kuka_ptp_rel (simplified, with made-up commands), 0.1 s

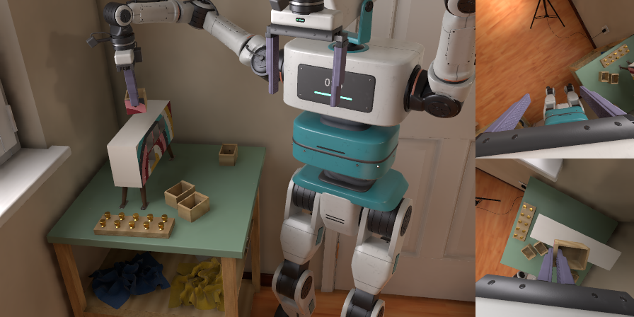R joints 35 114 -27 94 110 -101 42, 276 -582 1101, -5 0 -100, -75 -66 4, 9. L joints 152 8 -115 75 -29 99 -123, 372 28 1275, 0 0 -100, 0 -100 0, 128. Torso joints 378. Base. Camera 1173 422 1630, -71 -50 -49, -56 83 -4

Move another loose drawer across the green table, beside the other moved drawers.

R: PTP_REL {A1 -5.34, A2 -1.27, A3 5.71, A4 1.62, A5 -0.20, A6 0.27, A7 -1.63}
R: GRIP(0.2)
